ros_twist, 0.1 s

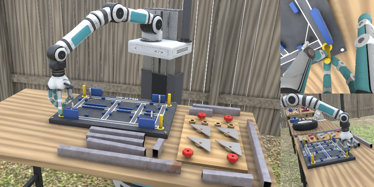R 781 -33 60, 1 -1 -100, 54 -84 1, 12, tips 0 -14 146, 97 -31 142, 8 11 146, -8 11 146, -89 -29 145. Base. Camera 1562 1015 597, -76 -55 -35, -59 80 2

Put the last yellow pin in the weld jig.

twist: {linear: {x: 0.000, y: 0.000, z: 0.000}, angular: {x: 0.00, y: 0.00, z: 0.00}}
gripper: {position: 0.012}
thumb: {thumb_x: 0.000, thumb_y: 0.000, thumb_z: 0.000}
index: {index_x: 0.000, index_y: 0.000, index_z: 0.000}
middle: {middle_x: 0.000, middle_y: 0.000, middle_z: 0.000}
ring: {ring_x: 0.000, ring_y: 0.000, ring_z: 0.000}
little: {little_x: 0.000, little_y: 0.000, little_z: 0.000}
cmd_vel: {linear: {x: 0.000, y: 0.000}, angular: {z: 0.00}}
